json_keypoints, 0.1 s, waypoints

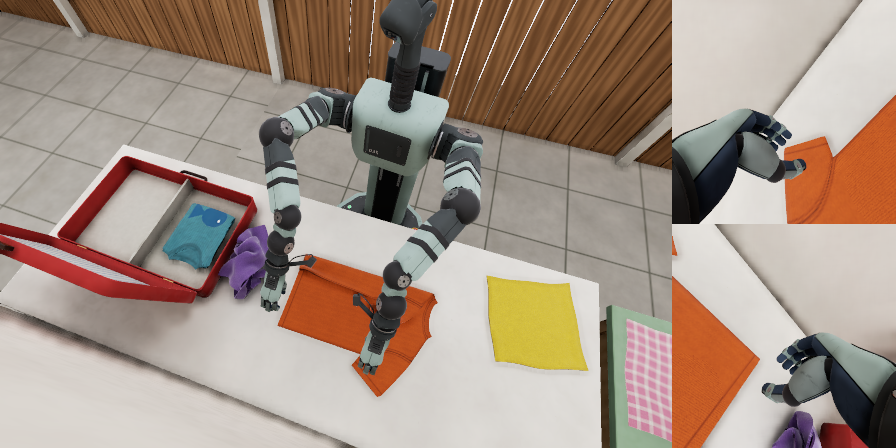R 665 -108 94, 0 1 -100, 100 5 0, 33, tips 13 17 104, 18 62 105, 3 62 105, -10 62 102. L 704 178 94, 0 -1 -100, -100 -5 0, 32, tips 13 -17 104, 18 -62 105, 3 -62 105, -11 -62 102. Base. Camera 872 166 1082, -44 -20 -87, -41 91 0
{"right": {"points": [665.7, -109.5, 213.6, 638.9, -109.3, 93.7, 691.6, -106.5, 93.5], "thumb": [12.7, 16.7, 104.3], "index": [17.6, 62.1, 104.7], "middle": [3.2, 62.0, 105.0], "ring": [-10.3, 62.4, 102.0]}, "left": {"points": [703.9, 178.2, 213.8, 678.0, 176.1, 93.8, 730.3, 178.9, 93.8], "thumb": [12.7, -16.8, 104.2], "index": [17.8, -61.8, 105.1], "middle": [3.4, -61.8, 105.3], "ring": [-10.8, -62.2, 101.9]}, "base": [0.0, 0.0, 0.000]}

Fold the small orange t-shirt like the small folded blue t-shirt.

{"right": {"points": [681.4, -83.7, 181.4, 654.8, -83.0, 61.5, 707.4, -81.5, 61.4], "thumb": [12.6, 16.8, 104.3], "index": [17.7, 62.9, 104.7], "middle": [2.7, 62.7, 104.9], "ring": [-10.3, 62.4, 101.9]}, "left": {"points": [724.4, 205.4, 182.4, 698.6, 204.0, 62.3, 751.0, 205.4, 62.5], "thumb": [12.7, -16.9, 104.2], "index": [17.9, -62.4, 105.2], "middle": [3.4, -61.7, 105.3], "ring": [-10.9, -62.2, 101.8]}, "base": [0.2, 0.0, 0.000]}
